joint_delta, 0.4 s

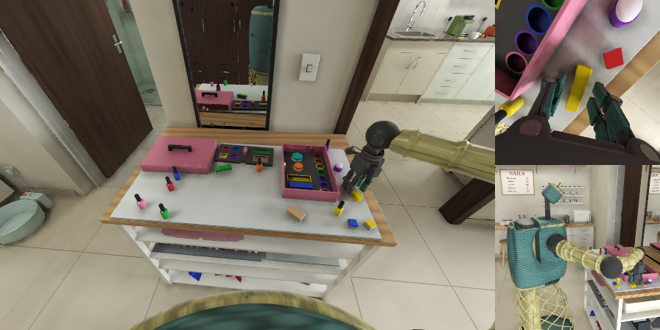R joints 114 82 60 119 91 84 28, 577 -474 48, -1 0 -100, 15 -99 0, 48. Torso joints 582. Base. Head -7 43. Camera 133 -11 616, 73 -9 -68, -12 -99 0

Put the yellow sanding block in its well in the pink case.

R497500497499497495502500 B500500500 E500500
